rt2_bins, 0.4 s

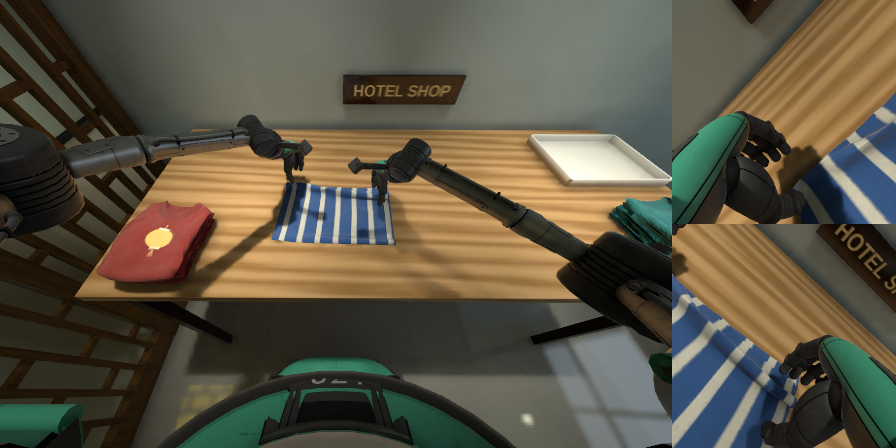R 576 -121 860, 1 1 -100, 100 4 1, 57, tips 15 12 124, 21 83 125, 4 86 125, -13 85 122, -28 87 109. L 653 125 866, 3 -1 -100, -97 26 -4, 43, tips 15 -18 125, 21 -76 125, 4 -76 126, -13 -77 121, -27 -79 109. Base. Head 0 48. Camera 117 0 1323, 60 0 -80, 0 -100 0

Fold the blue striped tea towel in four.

0 115 144 143 128 127 163 90 128 128 128 128 128 128 128 128 128 128 128 128 128 129 128 119 142 144 128 122 87 139 128 128 128 128 128 128 128 128 128 128 128 128 128 128 128 128 128 128 128 128
